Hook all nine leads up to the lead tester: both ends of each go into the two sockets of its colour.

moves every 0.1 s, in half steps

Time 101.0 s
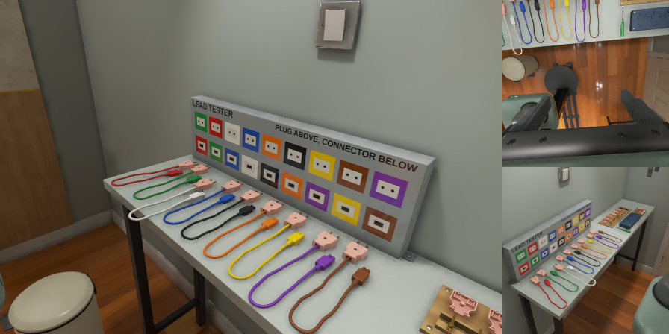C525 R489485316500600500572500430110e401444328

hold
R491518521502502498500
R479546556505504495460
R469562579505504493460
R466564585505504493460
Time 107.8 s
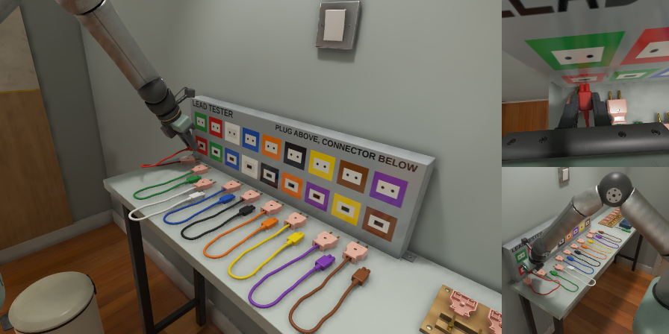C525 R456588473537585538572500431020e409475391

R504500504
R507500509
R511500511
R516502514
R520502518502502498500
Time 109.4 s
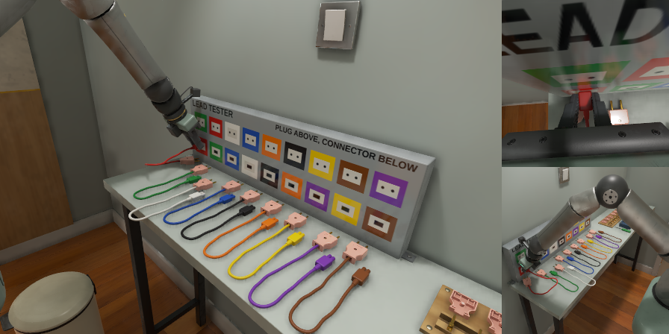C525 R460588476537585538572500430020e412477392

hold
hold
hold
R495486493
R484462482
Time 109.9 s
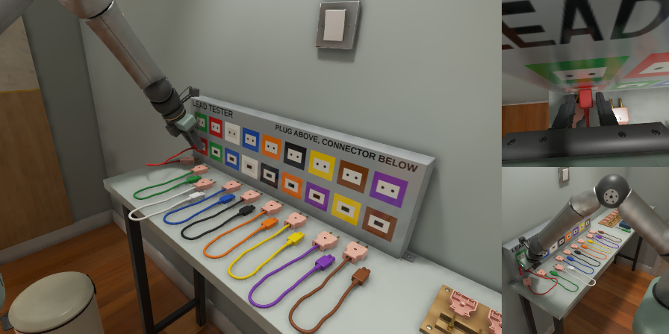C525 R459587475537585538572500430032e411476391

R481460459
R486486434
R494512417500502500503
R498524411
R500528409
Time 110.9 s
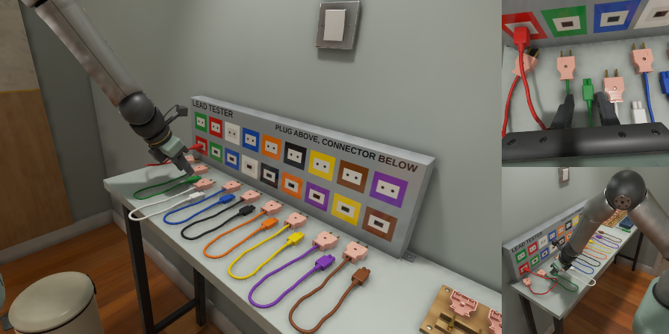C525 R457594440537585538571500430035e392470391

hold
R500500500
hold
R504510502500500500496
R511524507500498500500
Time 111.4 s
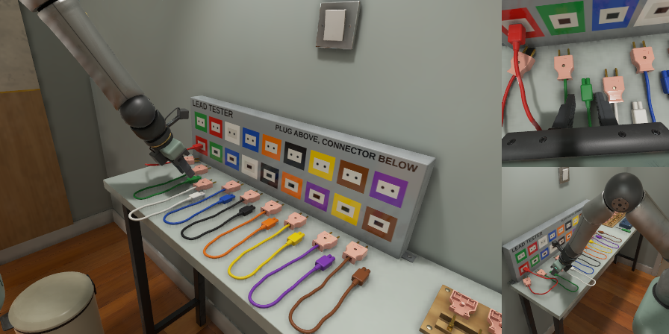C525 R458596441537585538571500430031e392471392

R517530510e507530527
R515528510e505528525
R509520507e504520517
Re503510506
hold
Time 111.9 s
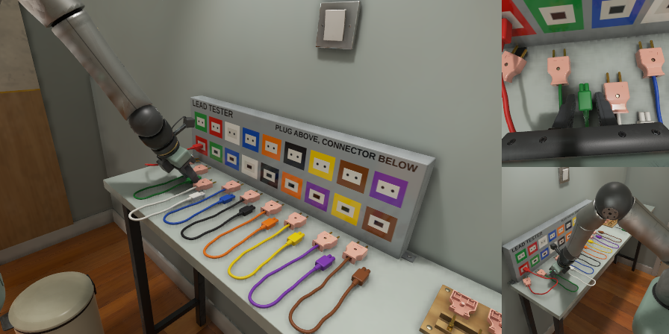C525 R461601443537585538571500430031e393477397

R498500500500500500469
hold
R500500500
hold
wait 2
R491498509500486500500
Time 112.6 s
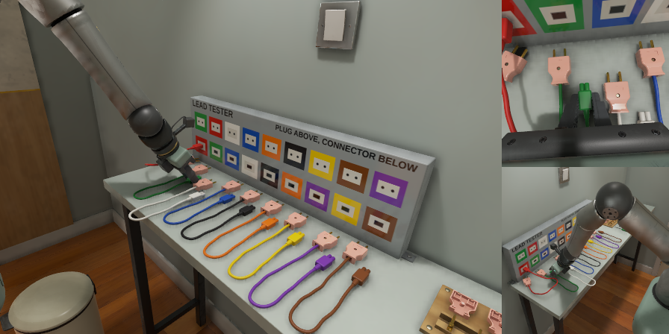C525 R461601443537585538571500430020e393477397

R480498518500470500500
R476500519500464500500e508498497
R475498521500466500500e510498497
R483484524500476502500e516486486
R493468523500488502500e521476474
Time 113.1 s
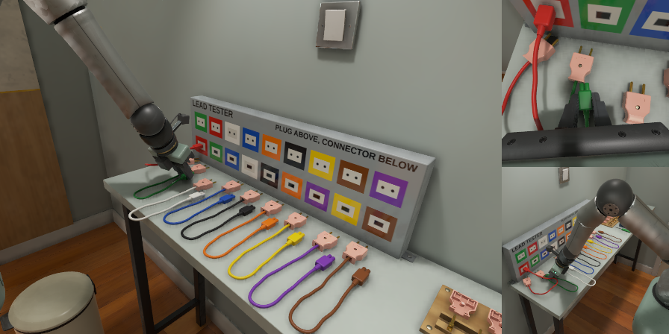C525 R455600448525585546588500452020e396475395

R515458524500508500500e530470467
R535456524500526500500e551472460
R539466525500530500500e576480454
R537478524502526500500e599492449
R537480524502522500500e587504460
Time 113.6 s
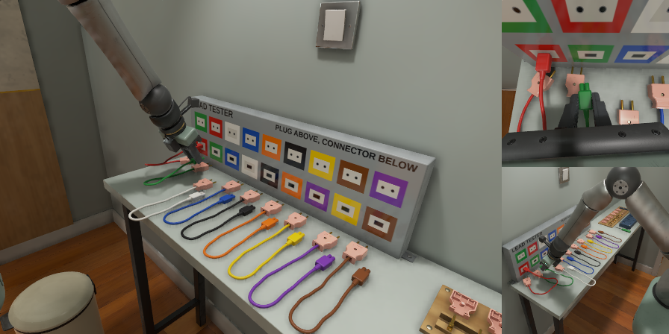C525 R463590455533585541578500437020e413469383

R535486524500516500500e559512479
R529492528500510500500
R520498520
R507500507
hold
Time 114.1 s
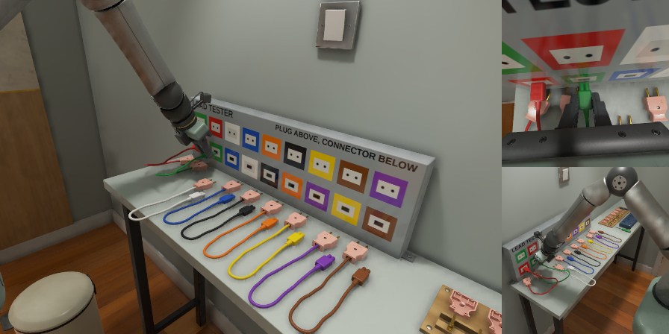C525 R469588460537585538572500431020e423472381

hold
R500500500500502500500
hold
R502500502
R504498504
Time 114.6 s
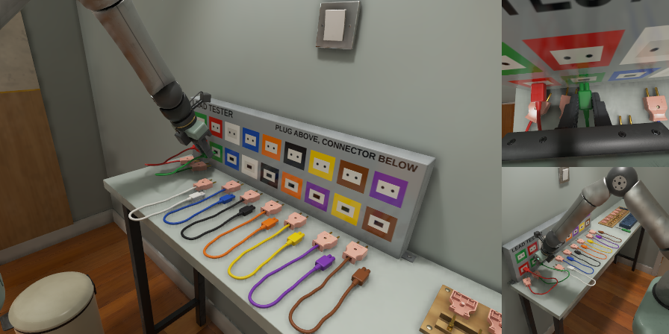C525 R469588460537585538572500430020e423472381

R507498507
R511500509
R513502514
R518502518
R524504521502500498500
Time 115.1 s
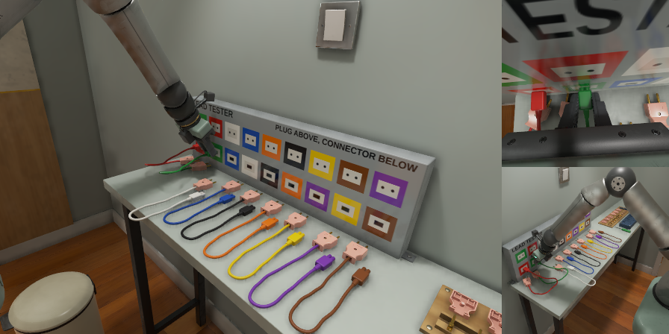C525 R472588462537585537571500430020e427475380

R527506523504500496500
R524508519
R522506519
R513504512
R500502502500500498500
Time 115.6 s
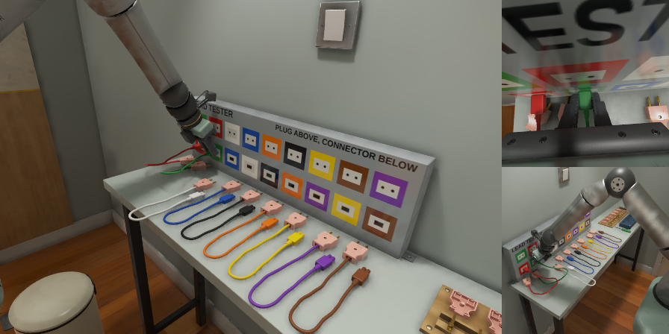C525 R473588463537585538572500430020e427475381

R496500498500500500500
hold
hold
R498500500500502500512
hold
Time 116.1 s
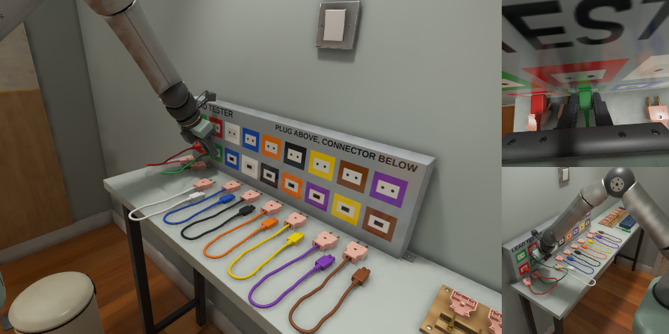C525 R472588463537585538571500430032e426475381

hold
hold
R496490496
R486468484
R467462476
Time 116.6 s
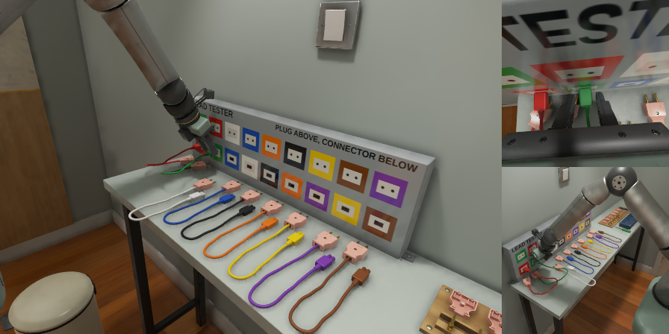C525 R471585462537585538571500429032e425472379

R442488477498504502500
R427522484496508504480e456488517
R431542490496510504500
R448550500498510504500
R474548515
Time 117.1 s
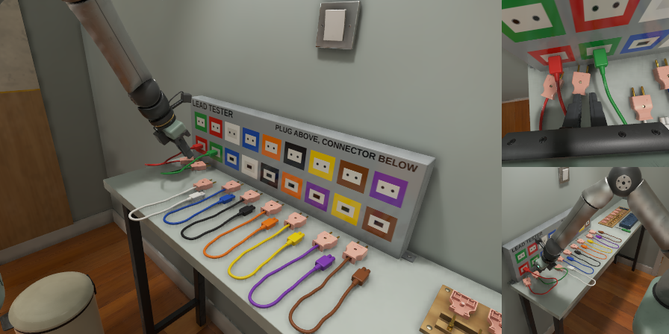C525 R454590458537587533566500425012e413470384

R497536522500500500526
R503518512
R500504504500500500500
hold
hold
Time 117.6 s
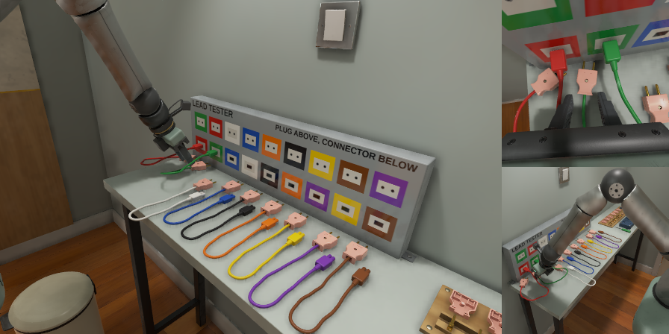C525 R454595461538587533566500425037e413473388

hold
hold
hold
R507514507500500500505
R513528512
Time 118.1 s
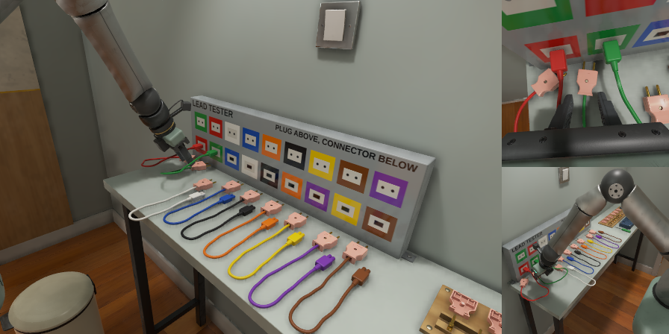C525 R454596461537587533566500425038e413474389

R515530512
R511524511
R507514507
hold
hold
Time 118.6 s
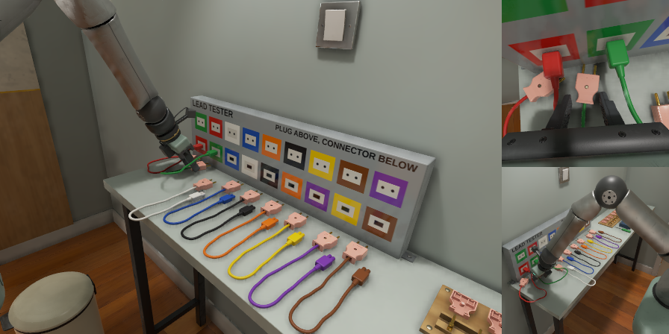C525 R457601463537587533566501425042e414478392

R500504500498500500460
R500504500498500500460
R502502502500500498460
R503500506500500498500
hold
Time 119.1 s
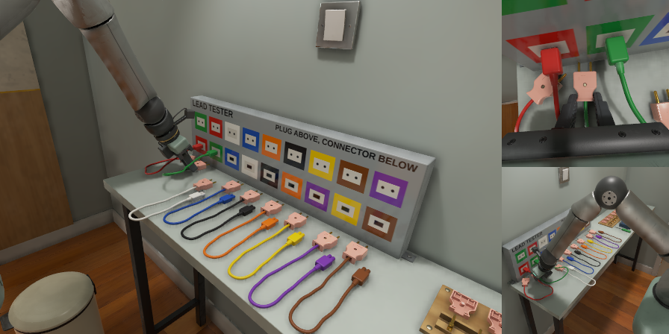C525 R456601462538587533566500425025e413479392

hold
hold
hold
R488492484502498500500
R472484465502496500500e461468485
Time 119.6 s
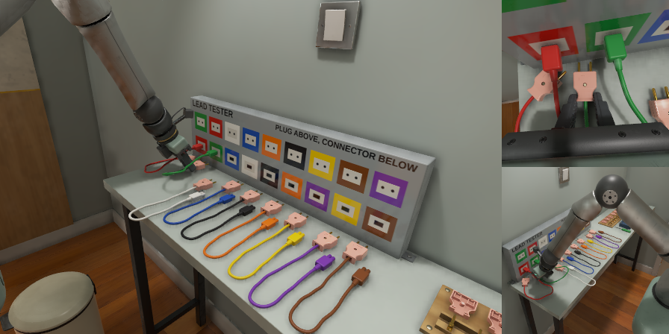C525 R454600460537587533566500425025e412477392

R463470455500496500500e465458474
R470456460498496500500e481454459
R482436478498496500500
R494420497498496502500
R498418516500494502500
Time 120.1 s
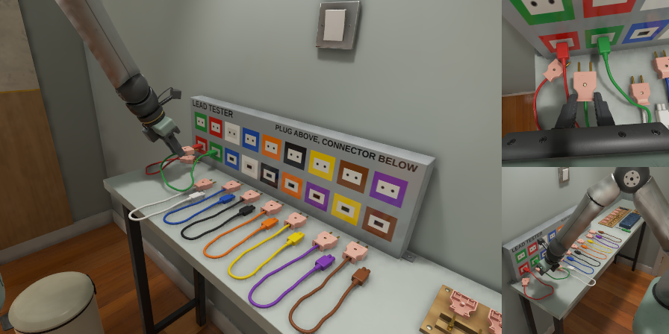C525 R449586454536587534569500428025e410465379

R497424530500490502500
R493432541498488502500
R497444544500488502500
R505464541500492502500
R514482532500496500500
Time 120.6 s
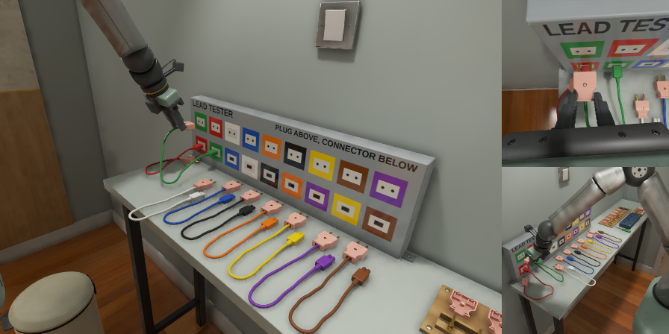C525 R449569465531588537576500435025e417463372

R512494519500498500500
hold
R500500500
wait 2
R502500500
R506500503
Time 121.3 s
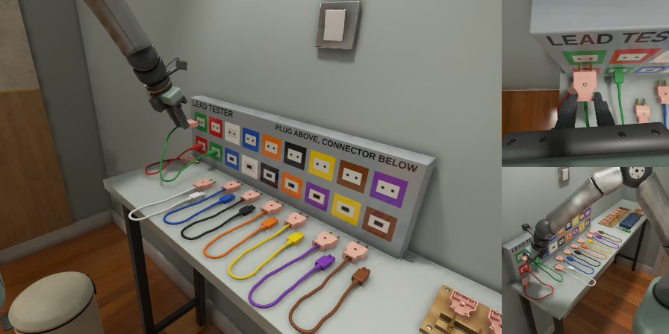C525 R450568467531588537576500435025e419464373

R509500507
R511500509
R513500514
R516502516502500500500
R520502516502500498500
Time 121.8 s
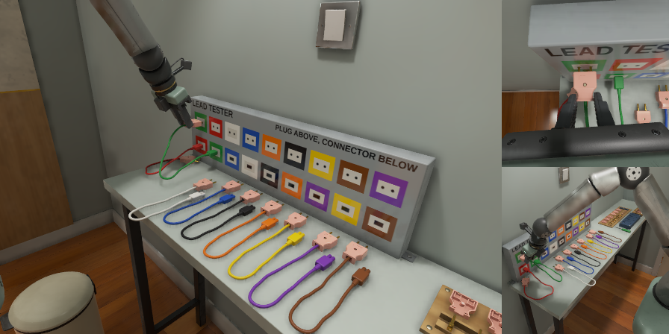C525 R453568470530588537576501435025e421466374

R526504519
R528506521504500496500
R533506524
R533506524
R530506522
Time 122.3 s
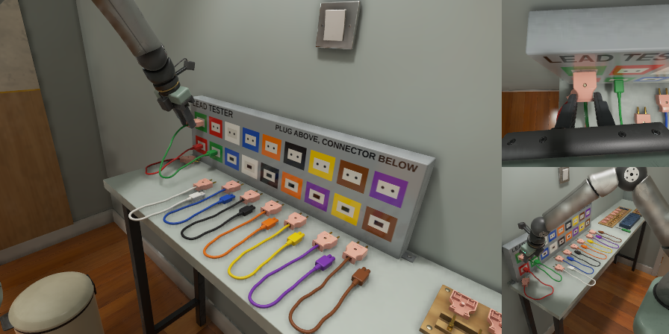C525 R454569471530588536576501435026e423468375

R515502512504502496500
R502498502502502498500
R498498500
hold
hold
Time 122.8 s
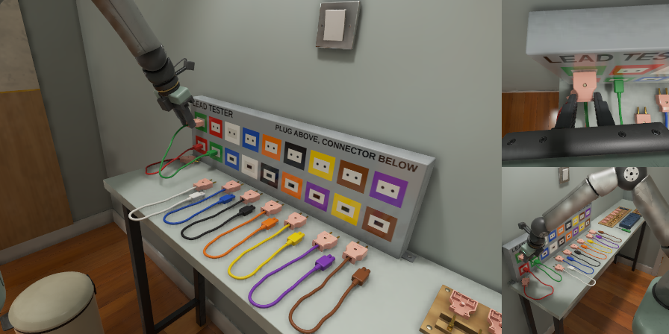C525 R454569471530588537576501435025e422467375

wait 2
R500498500500500500500
R502500502498502502500e510504499
R509502507500502500500e512508503
R518504514502500496500
R528508519504500496500
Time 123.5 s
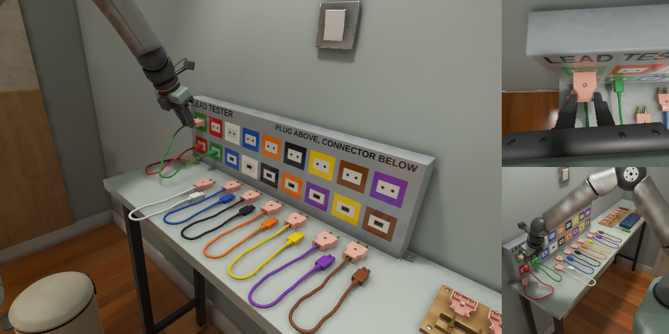C525 R454569471530588536576500435025e423468375

R535508526504500496500
R537508526
R535508526
R524506517
R515504510504500496500
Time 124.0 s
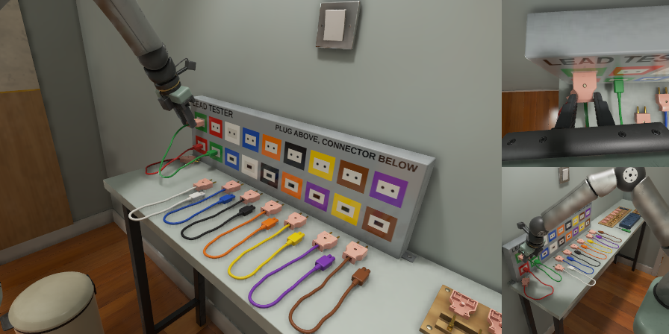C525 R455569471530589535576500434026e424469376

R506502503
R498500498502500498500
R498498496
hold
hold
R498500496500500500512
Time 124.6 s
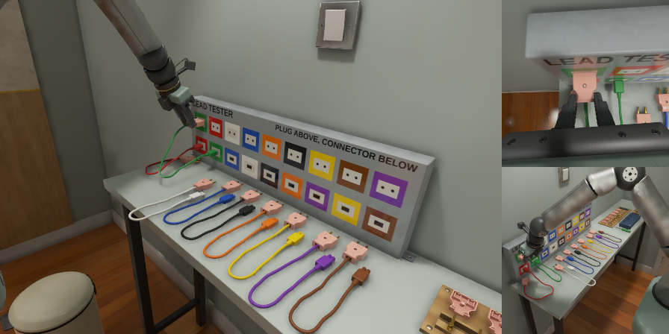C525 R455569471530588535575501434026e423468375

hold
R498498498
hold
R493486495
R482458484500504500500
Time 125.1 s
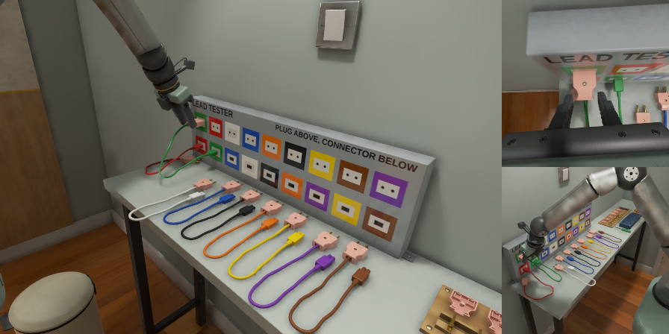C525 R454567470530588535575501434038e422467374

R476458485500512500500
R476488501500526498500
R476518515500534498500
R476526517500536498500
R478524516500538498500
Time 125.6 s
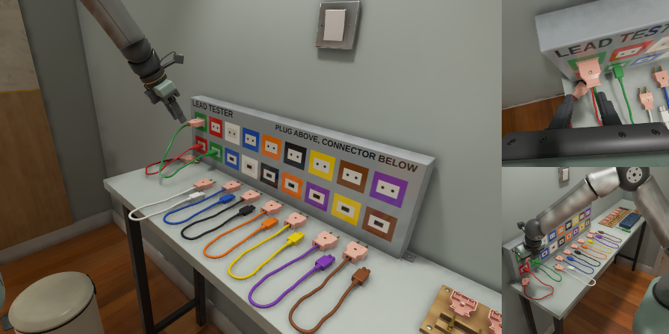C525 R447565471539588527557500418038e413465379

R476526517500538498500e479528546
R476526517500536498500
R478526518500536498500
R476526517500536498500
R476528517500536498500
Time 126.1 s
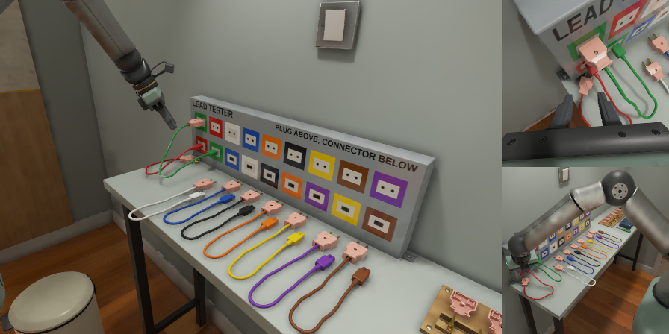C525 R440572475547587512525500403038e406474391

R478530516500538498500
R480536516500538500500
R492546513500532498500
R507560509500524498500
R520568504500516500500
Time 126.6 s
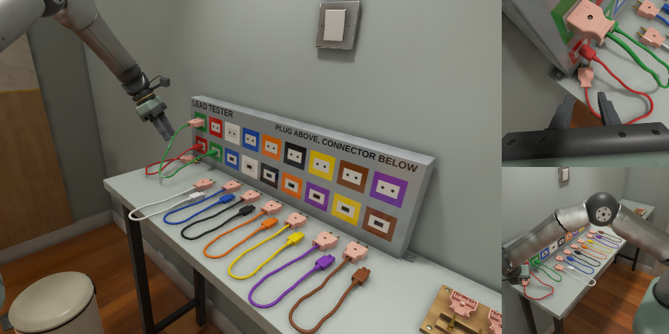C525 R437584479550586496493500400038e402488403

R530568499
R529550497
R514522498
hold
hold
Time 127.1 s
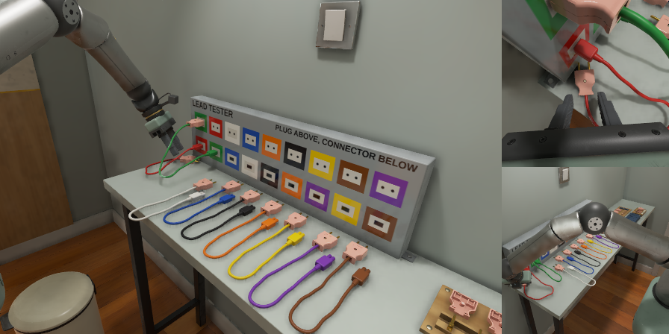C525 R442595479550587495490500400038e404495406

hold
R510514499
R518528498
R518532498502502500500
R514524498
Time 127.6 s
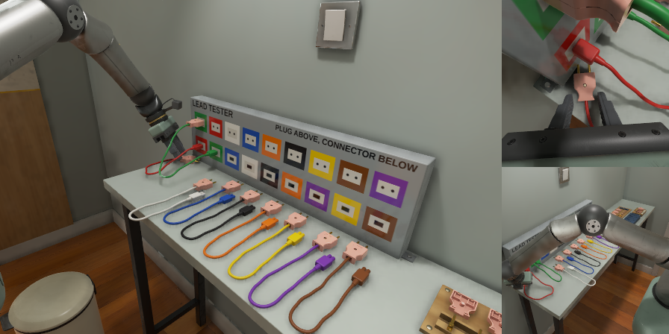C525 R445599479550587495490500400038e406498407

R508512497
hold
R500500500
R500500500500500500462
hold
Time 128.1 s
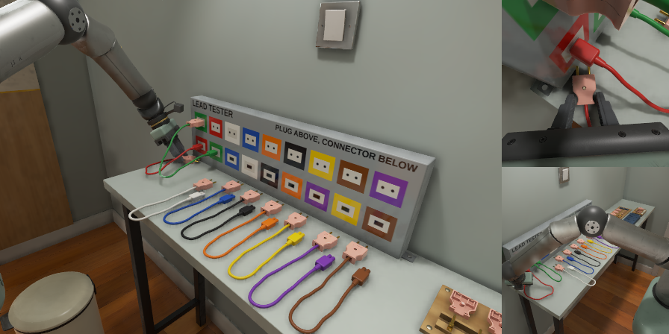C525 R446601478549587495490501401026e406498408

hold
hold
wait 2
R474490497500484498500e493476489
R448476494500470498500
R438448497500470500500
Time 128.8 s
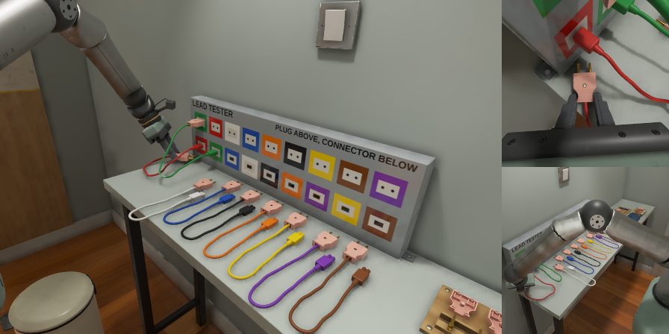C525 R439597477551586503504501400025e404493405

R443428501498474500500
R456414499498480500500
R470406497500484502500
R489400493500486502500
R506398487500488500500
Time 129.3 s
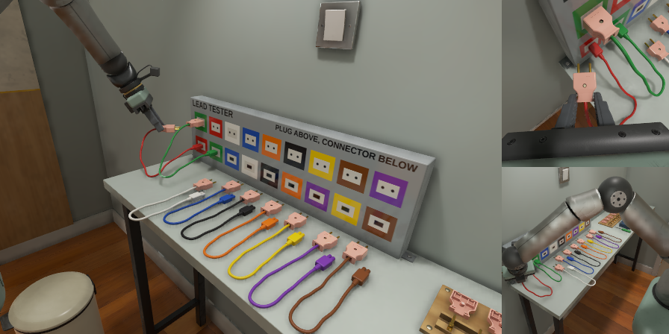C525 R431572477549586512522501402026e400475394

R514402482498488500500
R523408474498486500500
R537430460500478500500e522446432
R546454447500470500500
R551478442500466500500
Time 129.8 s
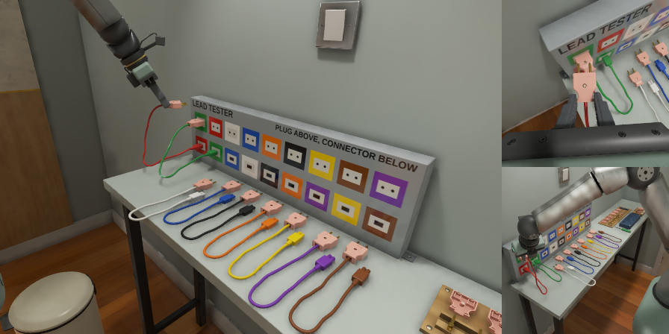C525 R440552466546586521542500409026e404460376

R551494442500464500500
R553502442500464500500
R553508442500466500500
R549522445500468500500
R548540453498470500500
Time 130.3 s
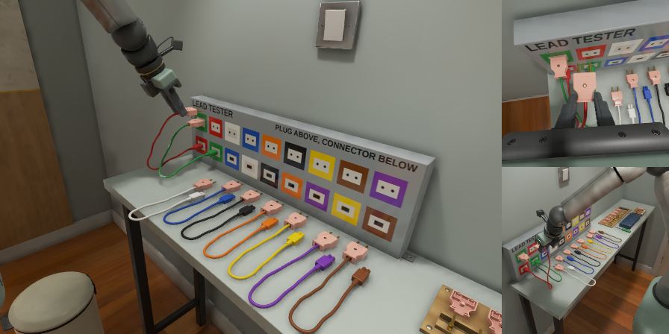C525 R454556450537586535569500428026e410453360

R542558483498480500500
R537566512500492500500
R531550528
R527526525500500500500
R516510516
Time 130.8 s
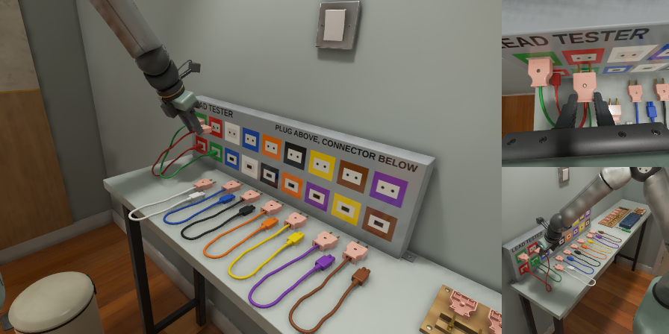C525 R463568453534586537574500432026e419460366

hold
hold
hold
R502500500500498500500
R506498503
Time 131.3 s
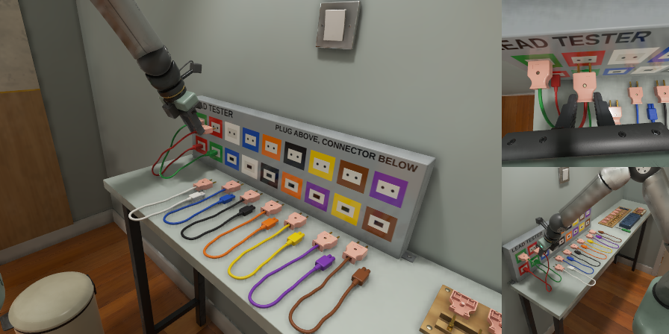C525 R463568454534586537574500433026e419460366

R509498507
R509500509
R513500514
R516500516
R520502518
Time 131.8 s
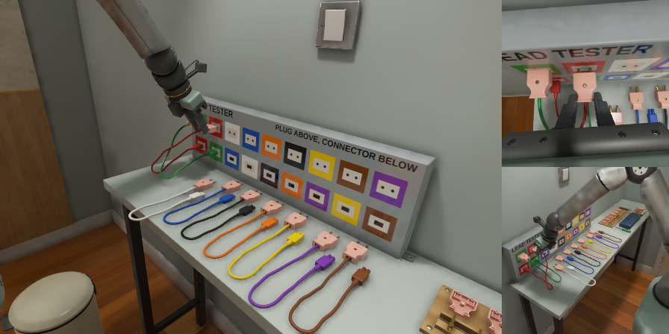C525 R467568457534587537574500433026e422462367

R524504521502500496500e517516508
R526504521e515516510
R533506526505500495500
R529506524
R526504521
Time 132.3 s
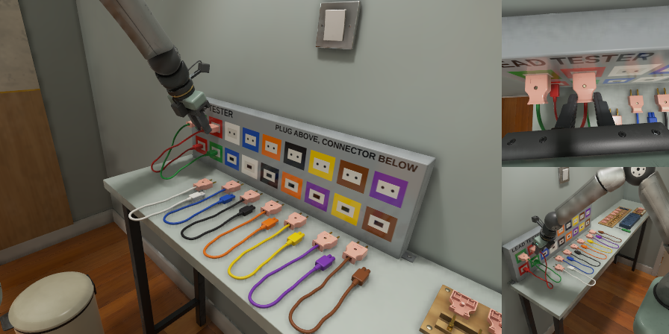C525 R468568458534587537574499433026e425464368

R513502512504498496500
R498498500502498498500
R496498498
hold
hold
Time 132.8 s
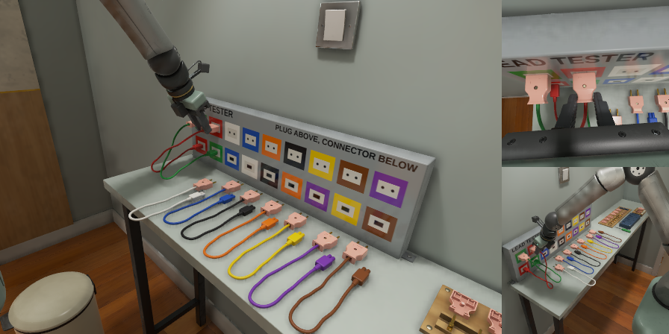C525 R468568458534586537574500433026e424463368

R498498500500500500512
hold
hold
hold
R495486491
